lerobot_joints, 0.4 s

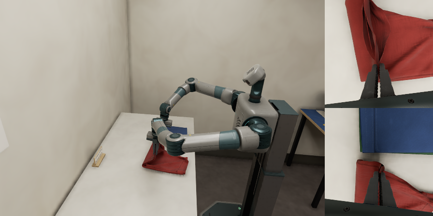R joints 93 44 -112 101 -93 63 -24, 626 -241 900, 7 10 -99, -99 14 -6, 4. L joints 83 11 -96 82 -97 75 -26, 651 -47 902, 5 -10 -99, -99 14 -7, 6. Torso joints 758. Base. Camera 493 1250 1869, 8 -90 -42, -99 -10 3
{"right_j1.pos": 92.8, "right_j2.pos": 43.9, "right_j3.pos": -111.7, "right_j4.pos": 101.4, "right_j5.pos": -93.0, "right_j6.pos": 62.9, "right_j7.pos": -24.4, "right_grip.pos": 3, "left_j1.pos": 82.9, "left_j2.pos": 10.7, "left_j3.pos": -96.1, "left_j4.pos": 81.8, "left_j5.pos": -97.3, "left_j6.pos": 74.9, "left_j7.pos": -26.0, "left_grip.pos": 5, "t1.pos": 758.2, "forward.pos": 0.0, "left.pos": 0.0, "turn_left.pos": 0.0}

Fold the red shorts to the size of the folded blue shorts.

{"right_j1.pos": 92.9, "right_j2.pos": 44.1, "right_j3.pos": -111.8, "right_j4.pos": 101.7, "right_j5.pos": -93.2, "right_j6.pos": 62.8, "right_j7.pos": -24.2, "right_grip.pos": 0, "left_j1.pos": 82.9, "left_j2.pos": 10.8, "left_j3.pos": -96.1, "left_j4.pos": 82.0, "left_j5.pos": -97.4, "left_j6.pos": 74.9, "left_j7.pos": -25.9, "left_grip.pos": 5, "t1.pos": 758.3, "forward.pos": -1.1, "left.pos": 0.1, "turn_left.pos": 0.0}
